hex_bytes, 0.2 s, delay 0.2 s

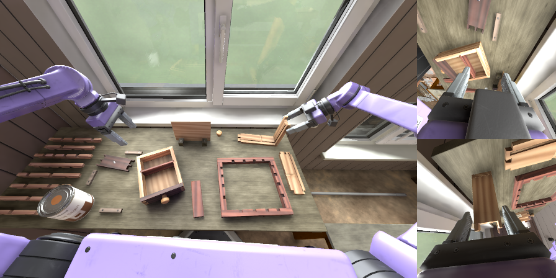R 353 449 424, -65 76 7, -11 0 -99, 68. L -306 403 334, 26 97 0, 8 -3 100, 73. Base. Head 3 53. Camera 583, 0 79 61, 100 0 0

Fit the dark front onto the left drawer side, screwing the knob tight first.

80080080080080080045A8E97829278109B3840387800800800800800
